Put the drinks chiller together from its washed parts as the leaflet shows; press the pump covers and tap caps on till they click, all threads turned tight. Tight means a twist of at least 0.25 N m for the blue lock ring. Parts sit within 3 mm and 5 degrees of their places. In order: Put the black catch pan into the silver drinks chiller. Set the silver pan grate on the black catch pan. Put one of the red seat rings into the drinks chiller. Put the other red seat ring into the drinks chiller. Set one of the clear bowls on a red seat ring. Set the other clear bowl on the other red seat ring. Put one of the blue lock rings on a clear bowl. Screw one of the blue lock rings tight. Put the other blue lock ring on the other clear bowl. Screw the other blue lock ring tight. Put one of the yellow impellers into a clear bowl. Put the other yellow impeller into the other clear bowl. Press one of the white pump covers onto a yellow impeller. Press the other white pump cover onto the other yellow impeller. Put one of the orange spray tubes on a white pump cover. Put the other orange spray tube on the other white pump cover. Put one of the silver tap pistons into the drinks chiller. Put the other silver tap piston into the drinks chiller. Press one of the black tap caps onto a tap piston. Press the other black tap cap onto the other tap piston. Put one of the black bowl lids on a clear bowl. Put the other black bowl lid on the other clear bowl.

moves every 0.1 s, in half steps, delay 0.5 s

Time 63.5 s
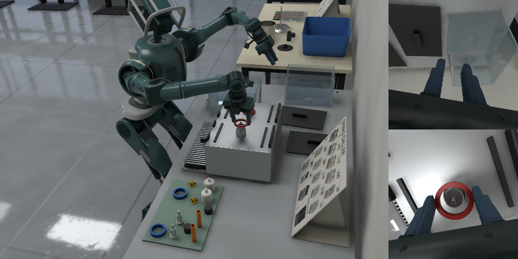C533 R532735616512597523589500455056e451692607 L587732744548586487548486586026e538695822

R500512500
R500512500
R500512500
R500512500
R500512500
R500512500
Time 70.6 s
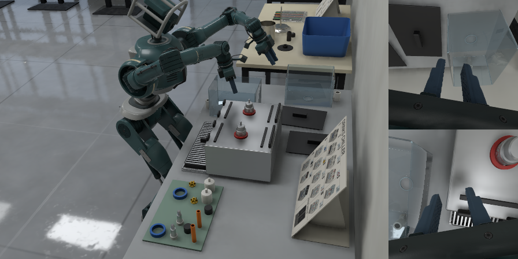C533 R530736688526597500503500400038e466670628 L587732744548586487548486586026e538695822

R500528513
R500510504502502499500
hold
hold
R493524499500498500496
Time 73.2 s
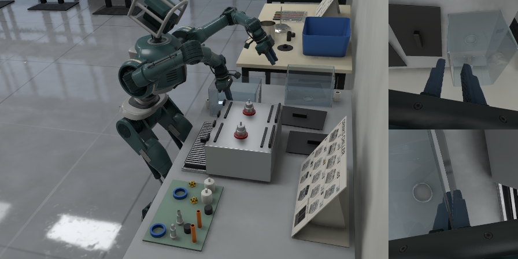C533 R527764711524597491469499405003e486673657 L587732744548586487548486586026e538695822

R502392453
R499398447
R499402438
R500416427
R500426416
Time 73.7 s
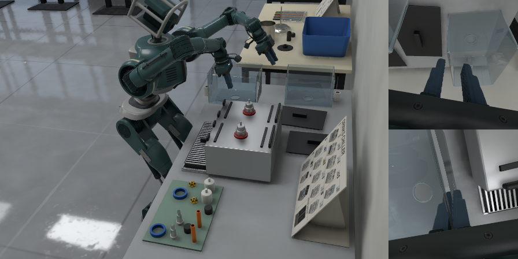C533 R527739703523597491469498405003e475664647 L587732744548586486548486586026e538695822

R498438408
R496444404e450504455
R497462397e452510455
R497478393502500499500e457520452
R496490391e460526453
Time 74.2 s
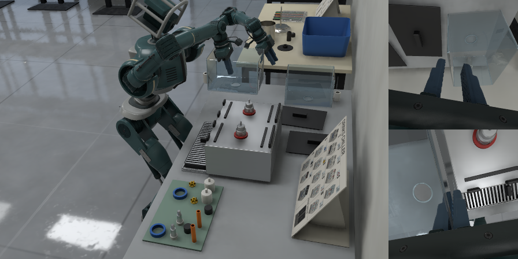C533 R527714687524597491470499405003e463659636 L587732744548586487548486586026e538695822

R496496391e461528456
R496498391e466528461
R496496391e467528465
R496496391e472528469
R496498391504500498500e476526474
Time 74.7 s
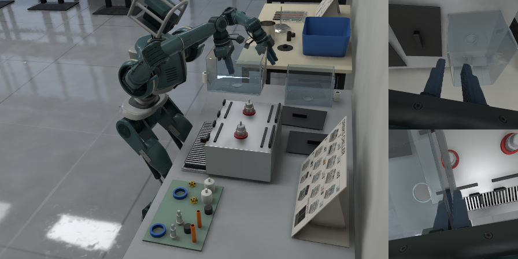C533 R526703661524597491470499405003e451661625 L587732744548586487548486586026e538695822

R496498391e481524478
R495500389502500499500e487522482
R496508391e492524484
R497516397e495524485
R498526417e496524487
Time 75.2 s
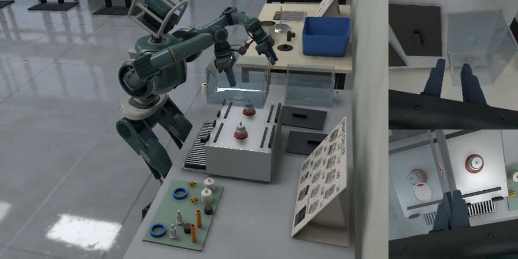C533 R526702631524597491470499405003e443669615 L587732744548586487548486586026e538695822

R497530444e497522488
R498520472e497514493
R501504493e499504498
R502494504504498498500
hold
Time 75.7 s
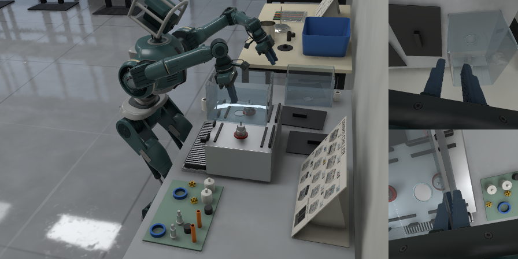C533 R525705602524597491471499404003e440675610 L587732744548586487548486586026e538695822

R499496503505500497500
hold
hold
hold
hold
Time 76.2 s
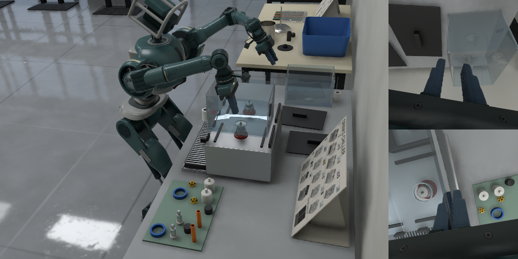C533 R525710594524597491471499404003e440678609 L587732744548586487548486586026e538695822

hold
R500494504
hold
hold
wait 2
R497500504
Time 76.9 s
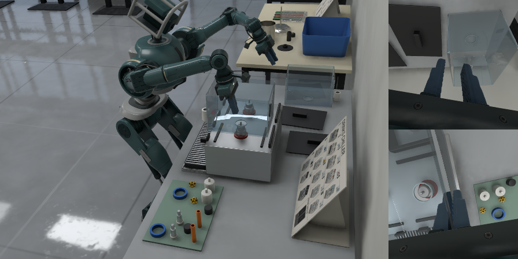C533 R525710594525597492471500404003e439678608 L587732744548586487548486586026e538695822

R497504504
R497506504
R499508503504500500500
R499508503
R499506503
R499506503
R499506503
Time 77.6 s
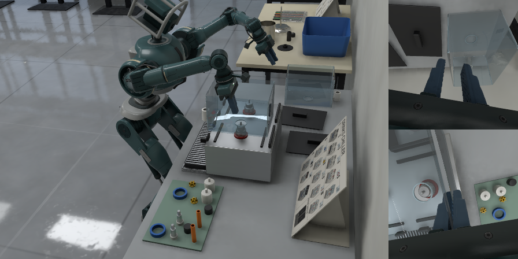C533 R525710595525596492471500404003e439678608 L587732744548586487548486586026e538695822

R501508502
R501508502
R498508501
R498506501
R498506501
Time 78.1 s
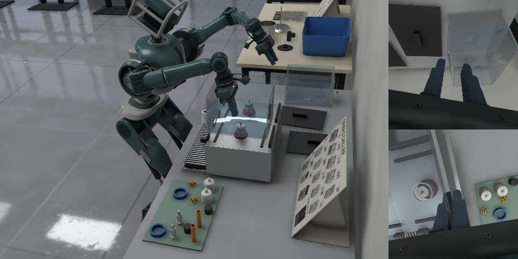C533 R525713595525597493471500404003e439679608 L587732744548586487548486586026e538695822

R499506503
R499506503
R499506503
R499506503
R498508501
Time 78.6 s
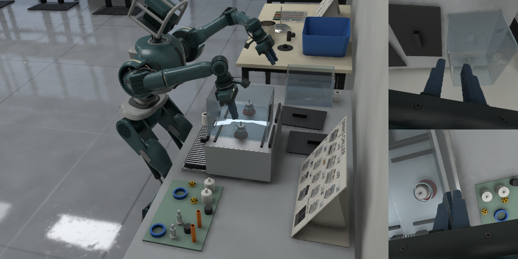C533 R525716595524597493471500404003e438681607 L587732744548586487548486586026e538695822

R498508501
R501508502
R501506502
R499506503
R499506503
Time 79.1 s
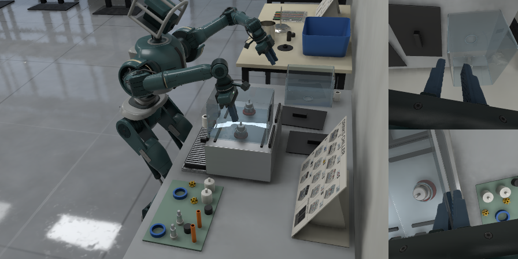C533 R525719595525597493471500404003e438682606 L587732744548586487548486586026e538695822

R499506503
R498508501
R498510501
R498512501
R498516501
